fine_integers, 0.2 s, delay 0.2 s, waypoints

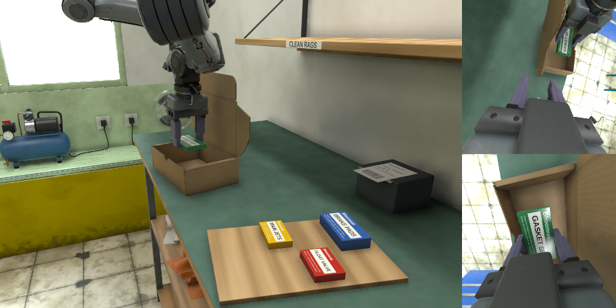R 247 -10 105, 0 10 -99, 100 -5 0, 57. L 352 173 210, -10 -57 -82, -99 5 9, 41. Base. Camera -169 -836 378, 53 79 -32, 83 -56 -1
24674,-1047,10455,-22214,-21161,-1092,5659,35248,17315,20988,18195,-18519,4768,4110,0,0,0

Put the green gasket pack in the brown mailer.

24852,2298,10454,-22150,-21231,-1225,5476,35211,17327,20995,18324,-18414,4761,4110,-22,36,0
